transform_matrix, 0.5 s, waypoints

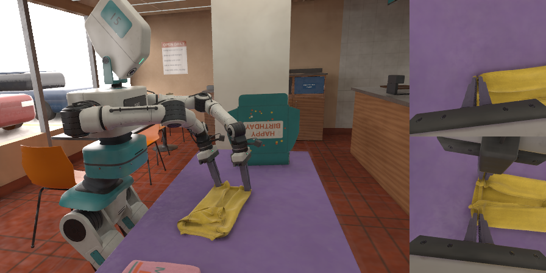R 447 127 23, 31 -6 -95, -19 -98 0, 6. L 578 101 22, 17 -3 -99, -18 -98 0, 7. Base. Camera 644 -1042 529, -20 95 -23, 98 20 -4
right matrix: 0.933 -0.191 0.306 0.447 -0.181 -0.982 -0.059 0.127 0.312 0.000 -0.950 0.023; gripper: 0.006
left matrix: 0.968 -0.185 0.167 0.578 -0.183 -0.983 -0.029 0.101 0.170 -0.003 -0.985 0.022; gripper: 0.007
base: 0.000 0.000 0.000

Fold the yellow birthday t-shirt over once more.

right matrix: 0.933 -0.191 0.306 0.442 -0.181 -0.982 -0.059 0.101 0.312 0.000 -0.950 0.063; gripper: 0.000
left matrix: 0.965 -0.201 0.169 0.572 -0.195 -0.979 -0.054 0.076 0.176 0.019 -0.984 0.062; gripper: 0.006
